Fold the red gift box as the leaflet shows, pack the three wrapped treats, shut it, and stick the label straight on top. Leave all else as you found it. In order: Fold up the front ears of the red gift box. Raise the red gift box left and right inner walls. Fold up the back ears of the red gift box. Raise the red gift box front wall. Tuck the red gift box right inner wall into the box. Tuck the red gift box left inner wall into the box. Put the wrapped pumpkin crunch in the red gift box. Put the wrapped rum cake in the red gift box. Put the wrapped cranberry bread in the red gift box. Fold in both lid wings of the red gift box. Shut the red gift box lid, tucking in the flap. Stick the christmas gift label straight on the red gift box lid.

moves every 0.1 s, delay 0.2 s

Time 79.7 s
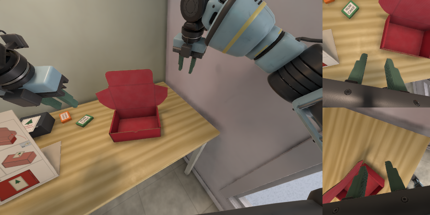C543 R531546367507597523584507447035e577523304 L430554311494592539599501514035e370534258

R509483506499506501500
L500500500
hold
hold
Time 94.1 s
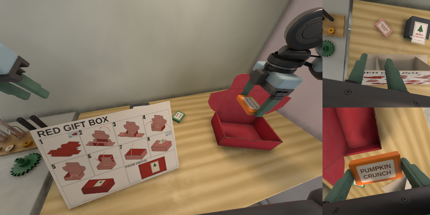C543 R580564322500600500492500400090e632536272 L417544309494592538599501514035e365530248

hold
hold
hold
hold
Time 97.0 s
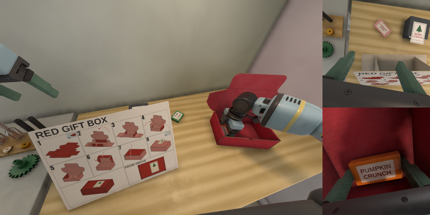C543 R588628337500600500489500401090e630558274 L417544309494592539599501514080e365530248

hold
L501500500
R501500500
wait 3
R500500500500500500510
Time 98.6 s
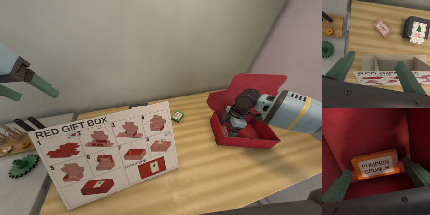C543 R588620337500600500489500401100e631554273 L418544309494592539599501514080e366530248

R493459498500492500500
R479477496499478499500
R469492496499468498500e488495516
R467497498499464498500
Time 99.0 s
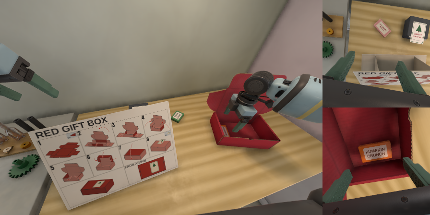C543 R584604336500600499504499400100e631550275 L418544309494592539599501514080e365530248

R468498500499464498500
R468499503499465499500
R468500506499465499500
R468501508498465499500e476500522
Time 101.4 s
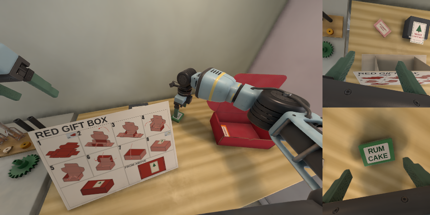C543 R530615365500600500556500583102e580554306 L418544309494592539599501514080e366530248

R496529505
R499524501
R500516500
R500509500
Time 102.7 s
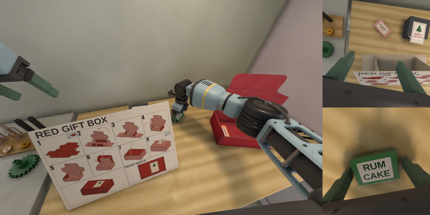C543 R529629367500600500556500583097e574562305 L418544309494592539599501514080e366530248

R500500500500500500497
hold
R500500500500500500497
hold
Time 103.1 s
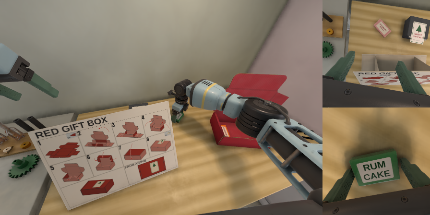C543 R529629367500600500556500583091e574562305 L418544309494592539599501514080e366530248

R500500500500500500497
hold
R500500500500500500497
hold
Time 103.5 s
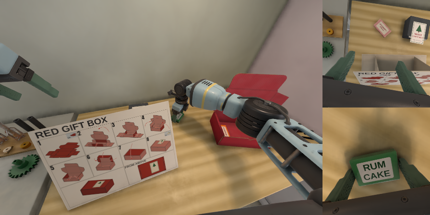C543 R529629367500600500556500583085e574562305 L418544309494592539599501514080e366530248

R500500500500500500497
hold
R500500500500500500497
hold
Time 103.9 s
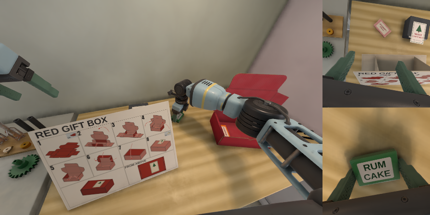C543 R529629367500600500556500583079e574562305 L418544309494592539599501514080e366530248

R500498500500500500497
R500494500500500500497
R500486500500500500497
R500476500500500500497
R504471492501497499500e517482500
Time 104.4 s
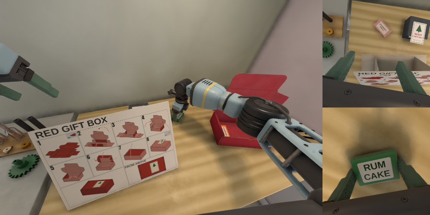C543 R529626367500600500556500583078e575560305 L418544309494592539599501514080e366530248

R510473477501493497497
R517477465501490495500
R526477460501488495500
R536476459501486495497
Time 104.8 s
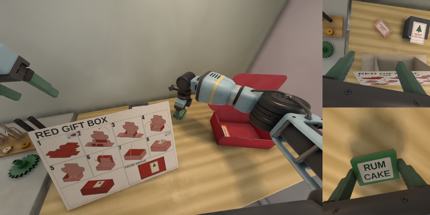C543 R532615358504600501549497587078e586554304 L418544309494592539599501514080e366530248

R544477462500487495500
R548480466499488496500e549485475
R553483472499489498500
R556486477499490499500
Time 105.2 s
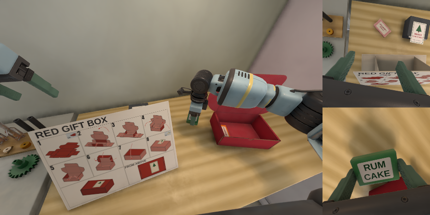C543 R550606343510599504531493595077e607548296 L418544309494592539599501514080e365530248

R558490483499492500500
R559493488498493502500
R561497492498494503500
R560500497498494504500e528497465
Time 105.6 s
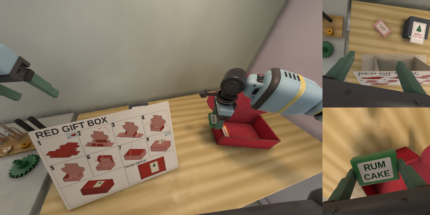C543 R574601335508600503519495598077e626546280 L418544309494592539599501514080e365530248

R560504503498495505500e522498469
R556506507499496505500e516501475
R537505506499497503500
R514503503
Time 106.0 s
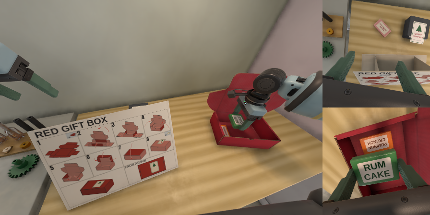C543 R599602334501600501512499599077e636546266 L418543309494592539599501514080e366529248

hold
R499499500
hold
hold
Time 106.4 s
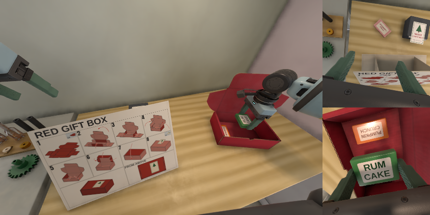C543 R603603335500600500510500599077e637546266 L418543309494592539599501514080e366529248

R501517500
R502534500
R502542500
R501539500
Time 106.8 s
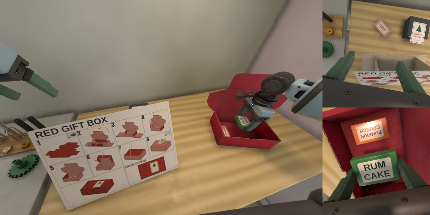C543 R604610335500600499510500599077e637548266 L418543309494592539599501514080e366529248

R500534500
R499527500
R499518500
R500512500501501500500
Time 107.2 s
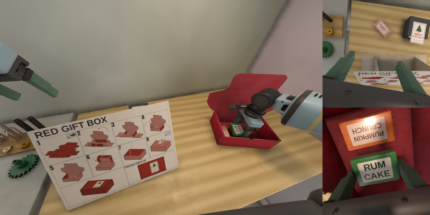C543 R604624335500600499510501599077e636552267 L418543309494592539599501514080e366529248

R500506500
hold
hold
hold
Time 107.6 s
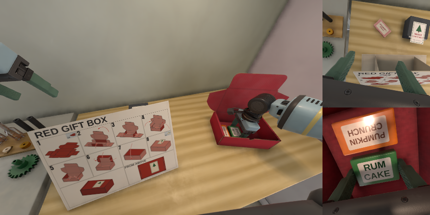C543 R604628335500600500511500599077e635554267 L418543309494592539599501514080e366529248

hold
R500499500500500500510
hold
R500500500
hold
R500497500 L492502507500506500500
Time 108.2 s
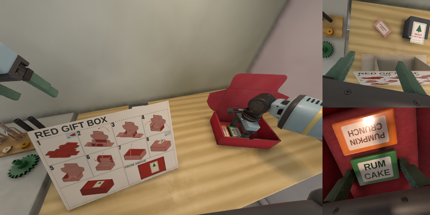C543 R604628335500600500511500599087e635553267 L418543309494592539599501514080e366529248

R500491500 L477505519499515501500
R500480500e502491498 L465507528498522501500
R500467500e503486497 L462507531498525501500
R500457500 L462507531498525501500
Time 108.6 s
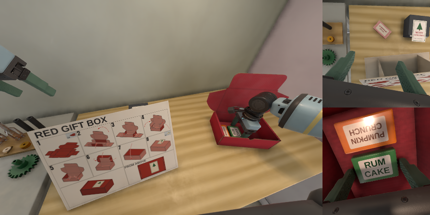C543 R604624335500600500511500599087e636552266 L409545316500593537600501495080e364533246

R501452499 L462507530499525502500
R498454496 L462507531499525502500
R492463489 L462507531499525502500
R488471484 L463507530500524503500
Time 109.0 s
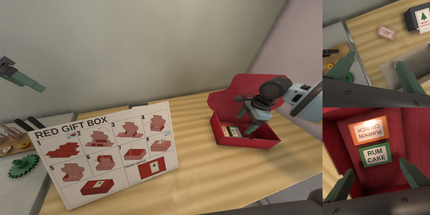C543 R603604334500600501511499599087e637547265 L393548329512594532591502459080e364536248

R488473482 L463507529500524503500e514494524
R490479485 L471505524500519502500e514490522
R495490493 L486502513500510501500e510494513
R499498498499499500500
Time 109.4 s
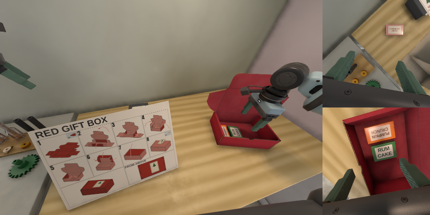C543 R598593328500600501511499599087e639544262 L378552340520595525572503431080e370534257

hold
hold
hold
L500500500
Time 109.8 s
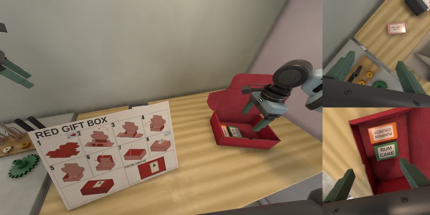C543 R598592327500600500510500599087e639544262 L377552341520595525571504429080e371534258

B497501492
B492504477
B487507459
B482510445
B479512436
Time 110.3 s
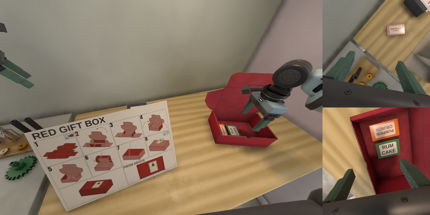C543 R598592327500600500510500599087e639544258 L377552341520595525571504429080e371533259

B479512433
B480511436
B483510445
B487508458
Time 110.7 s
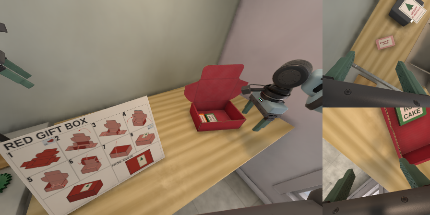C543 R598592327500600500510500599087e640544258 L377551341520595525571504429080e372534261

R499500501 B492504475
hold
hold
hold
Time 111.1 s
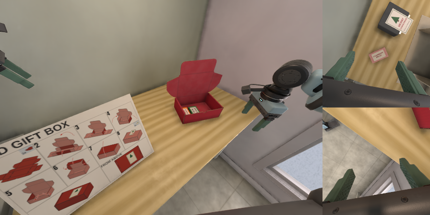C543 R598592327500600500510500599087e639544262 L377552341520595525571504429080e371534259

hold
hold
hold
L500500500
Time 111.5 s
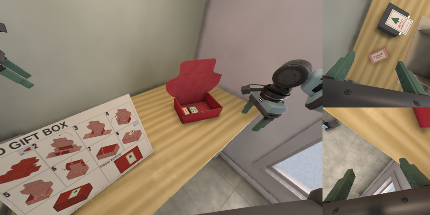C543 R598592327500600500510500599087e639544262 L377552341520595525571504429080e371533258

hold
hold
R500502500 L500502500
R500508500e499517502 L500509501e501517506
R500517500499500500500e500532503 L500518501499500500500e503533511
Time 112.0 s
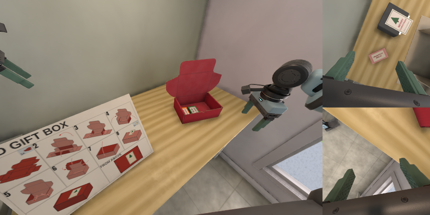C543 R598592327500600500510500599087e639544262 L377552341520595525571504429080e371534258

R501525499e500540503 L500526501e503543512
R501526500e500540502 L500526500e502542510
R501526500e500538501 L500526499e502540508
R500523500e499533502 L500523500e502534507
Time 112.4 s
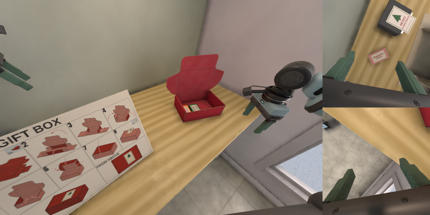C543 R598593324500600499510501599087e639550260 L377553338520595524571503429080e372541259

R500520500e499530502 L500520500e502530506
R500519501e499529502 L500518500e502528506
R500517500501500500500e499530502 L500516500501500500500e503527507
R500511500e498528502 L500511500e502521506
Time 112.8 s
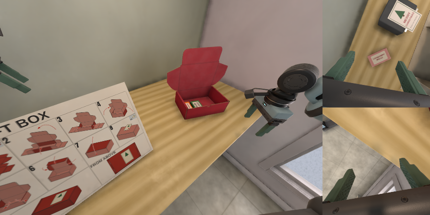C543 R599593322500600499510501599087e639554258 L377553336520595524571503429080e373545259

Re498519502
L500499499
hold
hold
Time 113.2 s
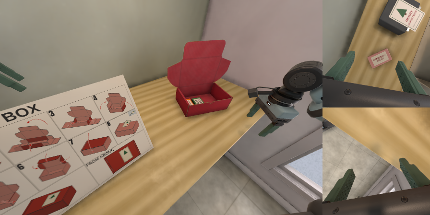C543 R599591320500600500510500599087e638558257 L378550334520595525571504429080e374545260

hold
hold
Le496494495
Le493489491
